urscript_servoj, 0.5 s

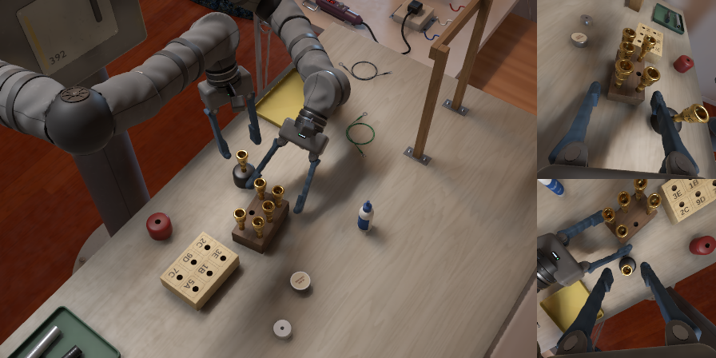R joints 98 -8 -103 101 -128 99 -85, 389 141 130, 24 -7 -97, -26 -97 0, 55. L joints 18 44 -28 103 -109 74 -70, 488 141 36, 15 -81 -57, -95 -28 14, 100. Camera 1047 -379 1161, -43 39 -81, 71 70 -4
servoj([1.7088, -0.1470, -1.8042, 1.7599, -2.2286, 1.7330, -1.4878]) # right
rq_move(141) # right
servoj([0.3055, 0.7661, -0.4882, 1.7979, -1.8948, 1.2882, -1.2222]) # left
rq_move(49) # left

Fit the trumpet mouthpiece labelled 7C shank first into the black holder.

servoj([1.7959, -0.1279, -1.7204, 1.7670, -2.1618, 1.8060, -1.5531]) # right
servoj([0.2758, 0.9321, -0.3649, 1.8684, -1.7527, 1.3663, -1.2598]) # left
